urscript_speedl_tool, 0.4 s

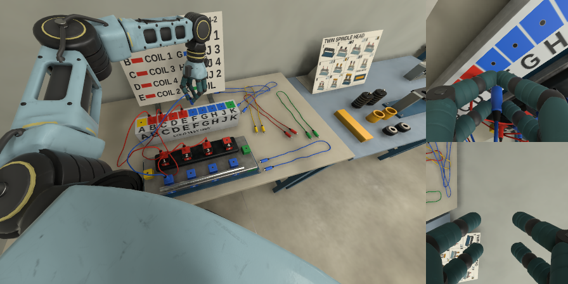R 453 155 226, -33 21 92, -16 -97 16, 30, tips 19 -23 131, 19 23 131, -19 23 131, -19 -23 131. L -79 392 460, -14 96 -24, 87 0 -49, 0, tips 19 5 130, 19 -6 130, -19 -12 131, -19 12 131. Base. Head 25 58. Camera 1392, 0 85 53, 100 0 0

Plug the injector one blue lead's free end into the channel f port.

speedl(in_tool([0.000, 0.000, 0.000, 0.00, 0.00, 0.00]), a=5) # right
rq_move(186) # right
set_thumb([0.000, 0.000, 0.000]) # right
set_index([0.000, 0.000, 0.000]) # right
set_middle([0.000, 0.000, 0.000]) # right
set_ring([0.000, 0.000, 0.000]) # right
speedl(in_tool([0.015, -0.009, 0.049, -0.01, -0.05, -0.02]), a=5) # left
rq_move(255) # left
set_thumb([0.000, -0.039, -0.032]) # left
set_index([0.000, 0.056, -0.055]) # left
set_middle([0.000, 0.057, -0.053]) # left
set_ring([0.000, -0.056, -0.056]) # left
set_base([0.000, 0.000, 0.000])
set_head([0.00, 0.00])
